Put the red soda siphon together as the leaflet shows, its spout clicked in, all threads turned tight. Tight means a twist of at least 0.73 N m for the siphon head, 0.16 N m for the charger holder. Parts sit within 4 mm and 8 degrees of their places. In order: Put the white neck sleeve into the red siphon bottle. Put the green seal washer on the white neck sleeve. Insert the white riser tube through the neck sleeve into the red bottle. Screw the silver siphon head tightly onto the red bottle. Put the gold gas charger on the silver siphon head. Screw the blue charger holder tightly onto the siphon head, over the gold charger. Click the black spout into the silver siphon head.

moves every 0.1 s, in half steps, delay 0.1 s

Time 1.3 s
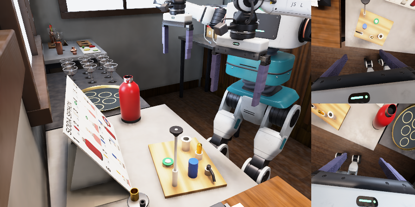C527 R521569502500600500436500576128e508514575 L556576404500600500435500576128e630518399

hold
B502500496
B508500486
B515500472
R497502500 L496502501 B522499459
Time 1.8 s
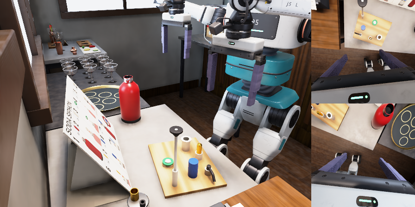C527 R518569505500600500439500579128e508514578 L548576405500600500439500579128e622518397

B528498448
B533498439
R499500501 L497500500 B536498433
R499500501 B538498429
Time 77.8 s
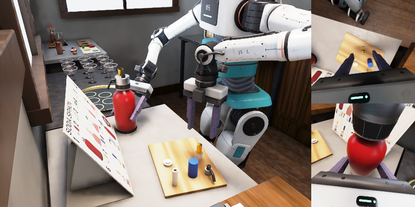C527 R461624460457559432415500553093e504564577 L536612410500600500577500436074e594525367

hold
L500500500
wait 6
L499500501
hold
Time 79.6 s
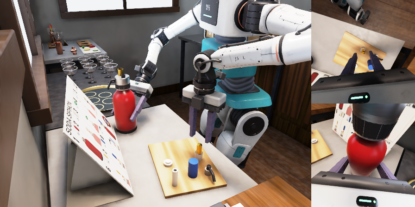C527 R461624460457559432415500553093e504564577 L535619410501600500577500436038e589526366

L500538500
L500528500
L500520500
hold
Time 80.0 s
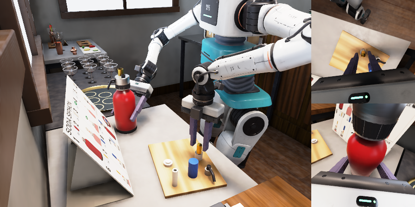C527 R461624460457559432415500553093e504564577 L535627410500600500577500436038e586526366

L500502500
hold
hold
L500500500500500500462
hold
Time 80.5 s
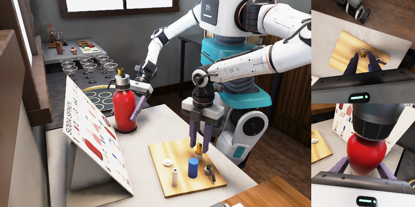C527 R461624460457559432415500553093e504564577 L535628410500600500577500436038e586526366

hold
hold
hold
hold
L501488501
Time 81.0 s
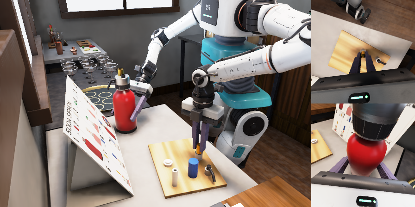C527 R461624460457559432415500553093e504564577 L535628410500600500577500436016e586526366

L501470501
L499446501500494500500
L494422503500484500500
L488406508500474500500
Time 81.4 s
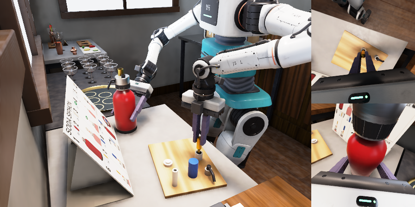C527 R461624460457559432415500553093e504564577 L534616410500600500580500440016e591525366

L481404518499468499500
L470406526499464499500
L459412533500464500500
Re501502501 L451418541501466499500e421468503
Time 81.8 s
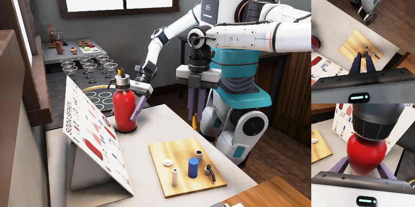C527 R461624460457559432415500553093e504564577 L528596415500600500593500463016e585523366

L443426548501468499500
L438432551500470500500
L436438555500472500500
L432444556500474500500
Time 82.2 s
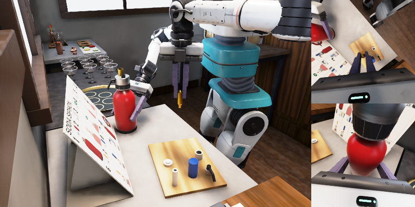C527 R461624460457559432415500553093e505564577 L514580426501600500599499485016e563514370

L429448559500474500500
L428454560501476501500
L428458560501480501500e424462553
L426458562501482501500e428460560
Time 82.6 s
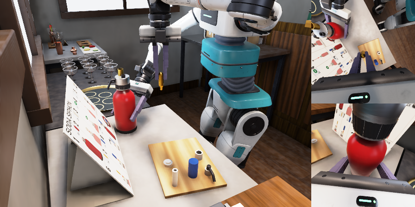C527 R461624460457559432415500553093e505564577 L498570439501600500600499503016e544505380

L426460562500482503500
L426462562500482503500
L426462562501482501500
L426462562501480501500
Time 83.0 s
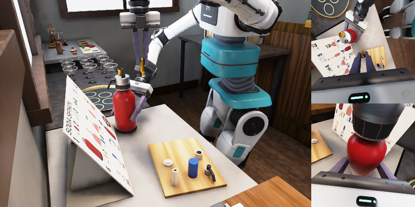C527 R461624460457559432415500553093e505564577 L482561453501600500598499518016e529499395

L425462563500476503500
L429468559499472501500e458478584
L436476552499468501500
L451484538500470503500
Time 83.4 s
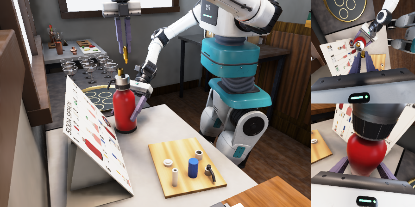C527 R461624460457559432415500553093e505564577 L466554466501600500593499538016e519495414

L473494520500476503500
L489502505501482501500
L497510500
L500510500
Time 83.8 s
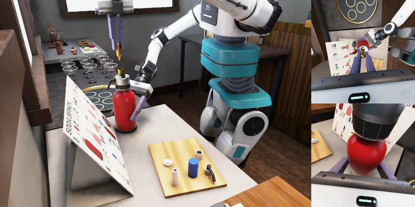C527 R461624460457559432415500553093e505564577 L462554468501600500587499550016e517495418

hold
hold
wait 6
L501512499
L503524497
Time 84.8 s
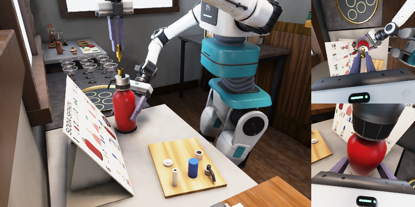C527 R461624460457559432415500553093e505564577 L462555468500600500587499550016e517496417

L503528497
L501526499
L500522500
L500516500
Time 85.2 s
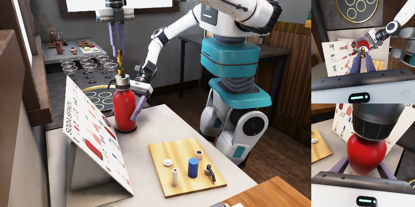C527 R461624460457559432415500553093e505564577 L462561468500600500587499550016e516499416

L501514501e500498500
L501516501
L501518501
L500522500
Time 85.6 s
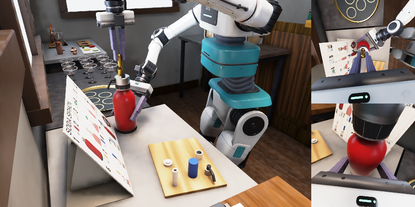C527 R461624460457559432415500553093e505564577 L463565468500600500587499550016e516499415

L499520499
L500516500
L501508501
hold
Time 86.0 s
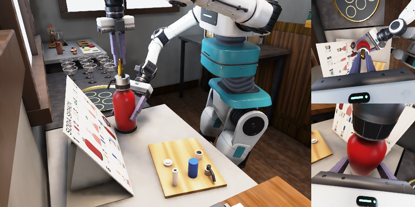C527 R461624460457559432415500553093e505564577 L462569468501600500587499550016e515501415

L500500500
hold
L500500500499498501534
hold
L500498500500500500500
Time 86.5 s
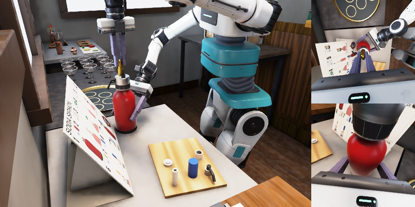C527 R461624460457559432415500553093e505564577 L462569468500600500586500550016e516501415

hold
hold
hold
L501498501
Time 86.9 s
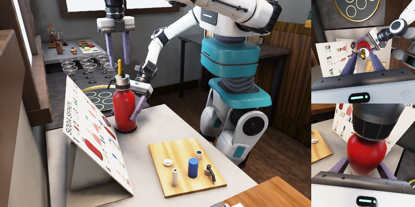C527 R461624460457559432415500553093e505564577 L462569468500600500586500550050e516501415

L501482501
L500464500
L501462499500498500500
L506468495500492500500
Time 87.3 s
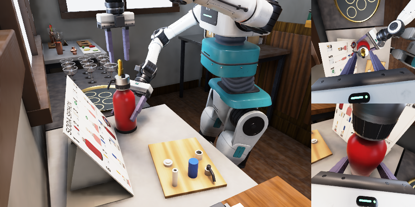C527 R461624460457559432415500553093e505564577 L463563468500600500586500551050e516499415

L519472476500482500500
L535478456500474500500e531480451
L553486434500472500500e546482429
L563490421500476500500e556492417
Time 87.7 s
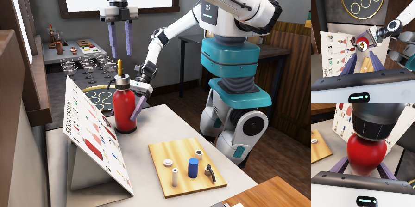C527 R461624460457559432415500553093e505564577 L470558459500600500576500565050e523495405

L567496414500478500500e563500415
L567500414500478497500e567506420
L567504414500476497500e570512426
L567510414499472499500e576518429
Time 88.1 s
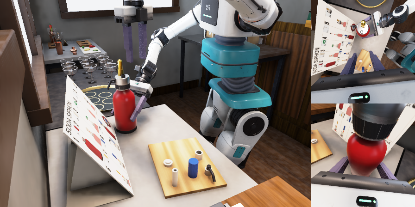C527 R461624460457559432415500553093e505564577 L485558440499600501563500577050e538496387

L567520417499472499500e578526434
L566528418500472497500e578534443
L564536420500470497500e583536449
L562542422499470499500e583546454
